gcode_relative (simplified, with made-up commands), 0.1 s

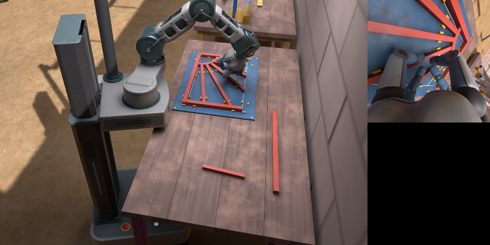R 476 253 52, -19 53 -82, 47 79 40, 23, tips 0 -26 156, 16 0 152, 0 16 152, -23 0 155. Base. Camera 100 -1155 980, 9 74 -66, 99 -12 0

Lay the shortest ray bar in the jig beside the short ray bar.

G91 G1 X-3.2 Y-10.5 Z7.4 A-0.8 B0.3 C-0.6 S35.2
M100 (thumb) 0.0 -2.1 0.1
M100 (index) 3.5 0.0 0.8
M100 (middle) 0.0 3.0 0.7
M100 (ring) -2.0 0.0 0.1
